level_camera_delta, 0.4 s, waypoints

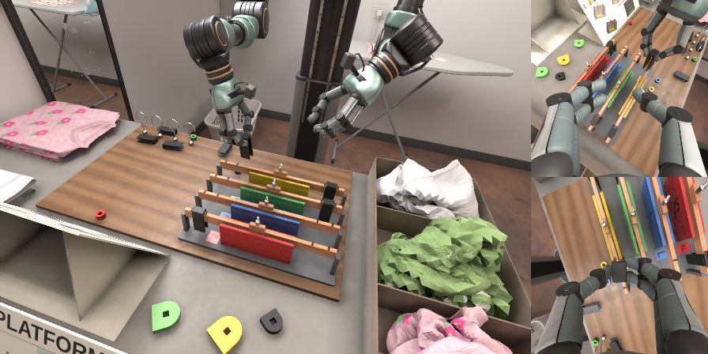R -30 376 596, 35 93 -10, -51 10 -86, 13, tips 0 -15 145, 12 15 147, -12 14 146. L 134 292 537, -69 71 -15, -22 0 98, 36, tips 0 27 145, 12 -26 146, -12 -26 146. Base. Camera 1397, 4 64 76, 100 -6 0

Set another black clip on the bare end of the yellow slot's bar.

R465525527492473517487t500522489i500481491m500483492 L498499500500500500501t500500500m500500500 B500500500
